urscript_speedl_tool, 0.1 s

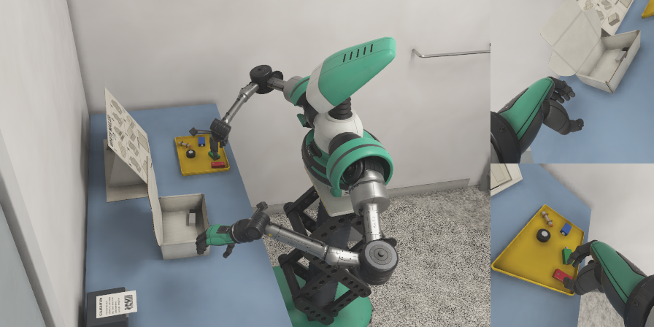R -85 1227 1621, -1 100 0, -11 0 99, 30, tips 15 25 124, 24 69 125, 6 69 125, -10 40 66, -22 39 60. L -54 1149 1027, -16 99 7, 92 17 -36, 52, tips 15 -13 124, 21 -80 125, 4 -80 125, -13 -81 121, -28 -83 109. Base. Camera 2150, 2 62 79, 100 -3 0

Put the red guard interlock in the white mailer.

speedl(in_tool([-0.009, 0.000, 0.147, 0.00, 0.00, 0.00]), a=5) # right
rq_move(177) # right
set_thumb([0.000, 0.000, 0.000]) # right
set_index([0.000, 0.000, 0.000]) # right
set_middle([0.000, 0.000, 0.000]) # right
set_ring([0.000, 0.000, 0.000]) # right
set_little([0.000, 0.000, 0.000]) # right
speedl(in_tool([0.000, 0.000, 0.000, 0.00, 0.00, 0.00]), a=5) # left
rq_move(116) # left
set_thumb([0.000, 0.000, 0.000]) # left
set_index([0.000, 0.000, 0.000]) # left
set_middle([0.000, 0.000, 0.000]) # left
set_ring([0.000, 0.000, 0.000]) # left
set_little([0.000, 0.000, 0.000]) # left
set_base([0.000, 0.000, 0.00])
